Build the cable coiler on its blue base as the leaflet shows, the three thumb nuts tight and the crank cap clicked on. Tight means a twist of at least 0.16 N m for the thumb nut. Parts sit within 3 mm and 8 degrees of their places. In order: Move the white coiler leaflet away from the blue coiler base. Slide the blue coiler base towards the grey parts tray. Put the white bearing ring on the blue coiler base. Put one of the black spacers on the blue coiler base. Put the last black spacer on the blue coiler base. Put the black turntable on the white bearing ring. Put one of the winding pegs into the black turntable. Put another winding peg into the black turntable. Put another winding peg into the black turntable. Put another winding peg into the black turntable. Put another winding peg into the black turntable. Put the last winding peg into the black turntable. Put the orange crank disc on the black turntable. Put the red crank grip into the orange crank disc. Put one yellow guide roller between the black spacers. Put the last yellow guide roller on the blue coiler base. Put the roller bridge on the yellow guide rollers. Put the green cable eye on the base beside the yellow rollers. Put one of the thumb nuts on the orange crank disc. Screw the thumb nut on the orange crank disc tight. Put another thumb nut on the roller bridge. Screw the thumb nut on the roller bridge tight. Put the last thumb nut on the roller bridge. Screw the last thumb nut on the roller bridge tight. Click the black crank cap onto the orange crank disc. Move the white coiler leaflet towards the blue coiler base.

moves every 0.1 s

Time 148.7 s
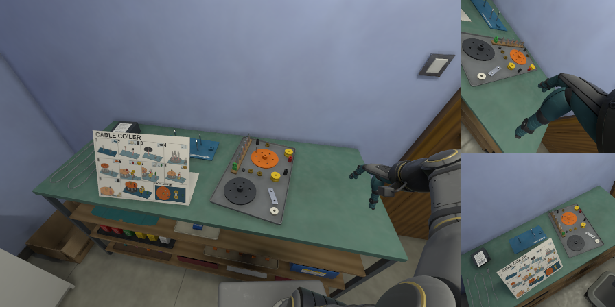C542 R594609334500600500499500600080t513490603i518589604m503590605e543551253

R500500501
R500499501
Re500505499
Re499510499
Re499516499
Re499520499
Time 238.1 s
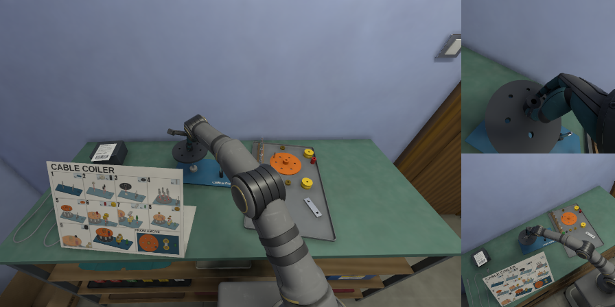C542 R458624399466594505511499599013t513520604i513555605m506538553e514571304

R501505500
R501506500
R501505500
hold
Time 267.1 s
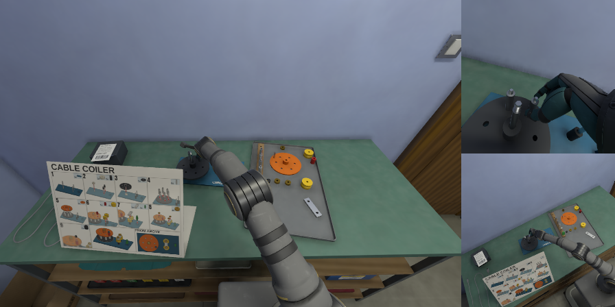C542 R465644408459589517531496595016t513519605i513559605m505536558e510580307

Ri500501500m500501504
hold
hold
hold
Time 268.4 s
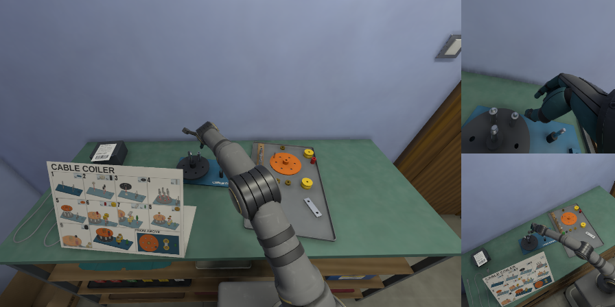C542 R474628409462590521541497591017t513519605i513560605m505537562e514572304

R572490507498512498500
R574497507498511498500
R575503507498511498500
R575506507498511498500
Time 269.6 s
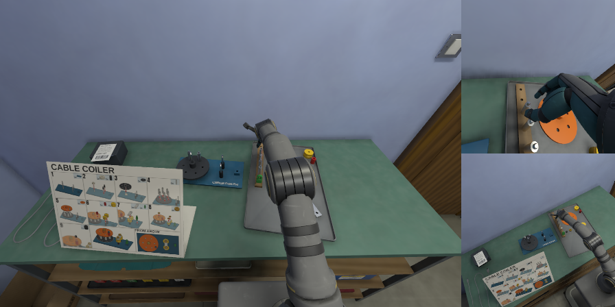C542 R537640426475594525571500571017t513519605i513560605m505537562e532574319

R511510501
hold
R502502500
hold
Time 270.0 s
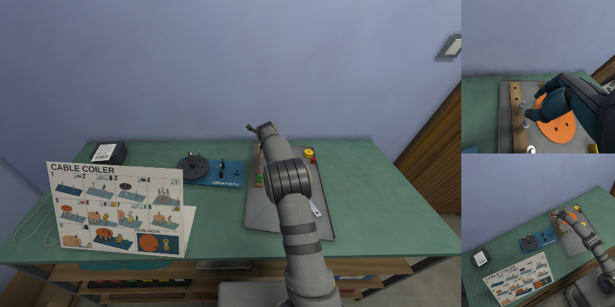C542 R540638417477594526575500566017t513519605i513560605m505537562e530572310

hold
hold
hold
hold
R499500500
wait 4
R500501501
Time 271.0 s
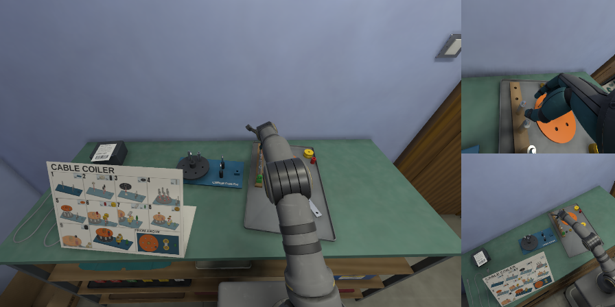C542 R540642427477594526574500567017t513519605i513560605m505537562e532576320

R500502503499500500500
R499506506
R498509509
R497515510
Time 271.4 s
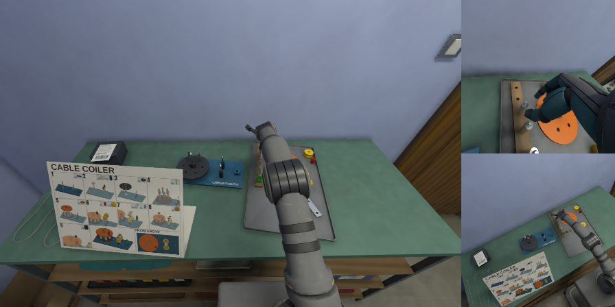C542 R539644428477594525574500567017t513519605i513560605m505537562e532578322

R497518510
R498520507
R499520504
R500516501
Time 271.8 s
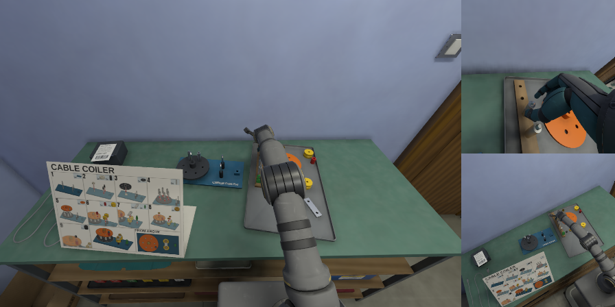C542 R538646421477594525575500566017t513519605i513560605m505537562e530579314

R500511500
R501506500
hold
hold
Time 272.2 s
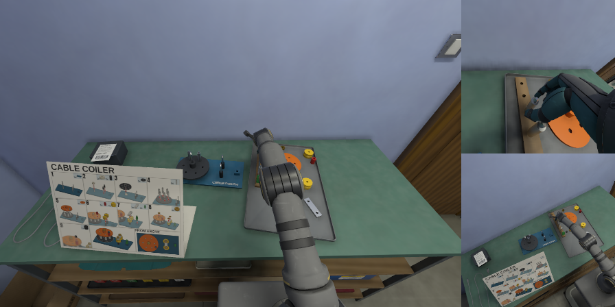C542 R538649421477594525575500566017t513519605i513560605m505537562e529581315

hold
Rt500504500i500497500
Rt500506500i500495500
Rt500506500i500495500
Rt500505500i500495500
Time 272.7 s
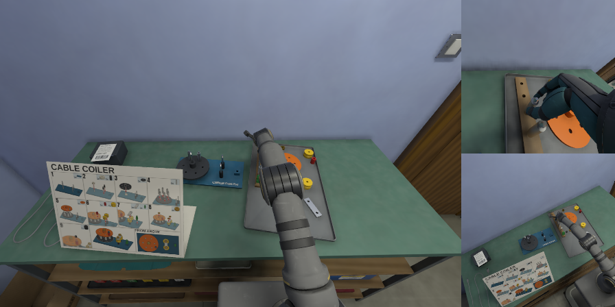C542 R538649421477594525575500566009t513524605i513556606m505537562e529581315

Rt500505500i500494500
Rt500505500i500494500
Rt499505500i500494500
Rt500503499i500497499
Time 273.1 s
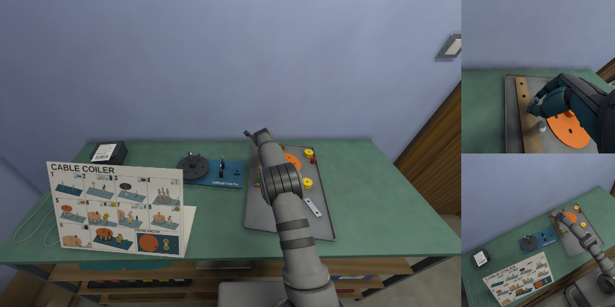C542 R538649421477594525575500566004t513527605i513551606m505537562e529581315

Rt500507497i501493497m500500499
Rt501511496i502489496m500500497
Rt501512496i502489496
R500494500m500500497
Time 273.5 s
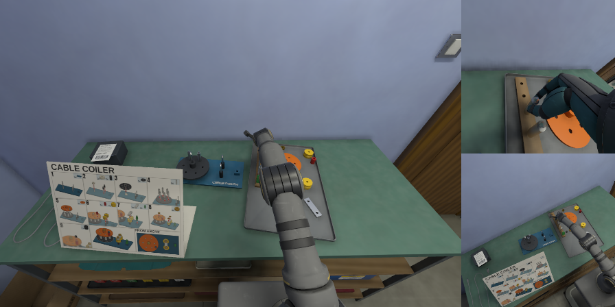C542 R538649421477594525575500566003t513528604i513550605m506537559e529581315

R500487500m500500497
R500474500500498500500
R500461499500495500500m500500497
R497448495500490500500
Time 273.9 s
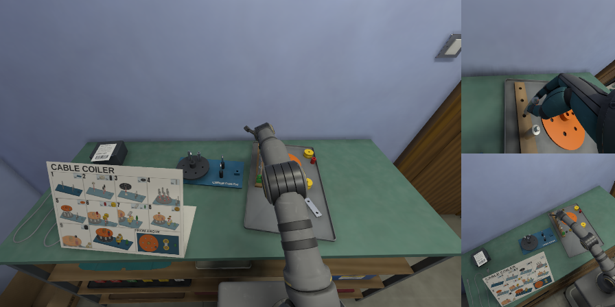C542 R538641421477594525573500568003t513528604i513550605m506537556e530578314

R491440489500484500500
R478443480500480500500m500500498
R466451471500478500500
R454463465500479500500
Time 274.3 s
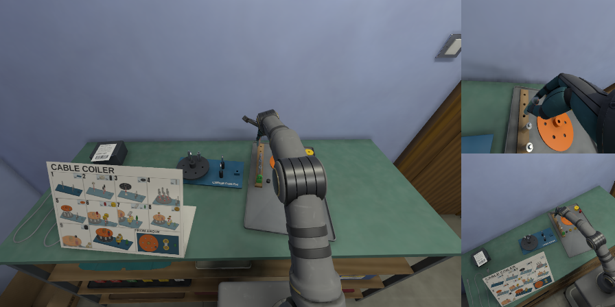C542 R533630426473594520559500581003t513528604i513550605m506537554e536571317

R447473462500480500500m500501498
R441482462499482500500
R439488462499484500500
R436493464499485501500
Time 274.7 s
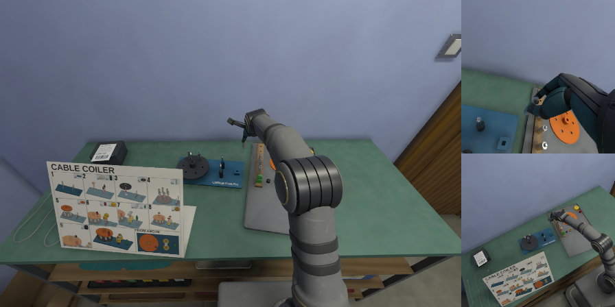C542 R513622413469594514540500592003t513528604i513550605m506538552e534562307

R435496466499486501500
R434498469499486501500
R433500472500486500500
R432501476500486500500
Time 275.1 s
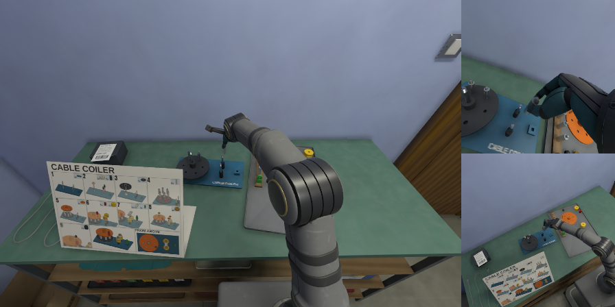C542 R492618393467594509527500596003t513528604i513550605m506538552e529554291

R431504480500486500500
R429506485499485500500e484511509
R429509491499484500500
R430513500500482501500
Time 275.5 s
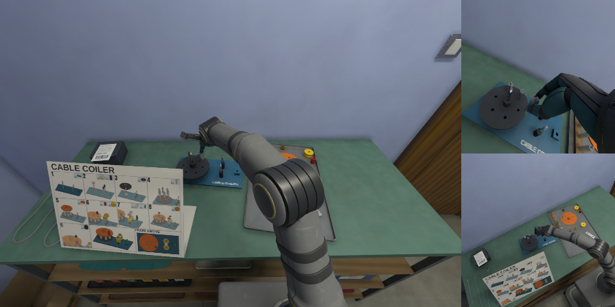C542 R470620388467594503511501599003t513528604i513550605m506538552e523557293

R432517510500481501500
R439525522500479501500
R448531531500478501500
R464538534500479501500t502511497
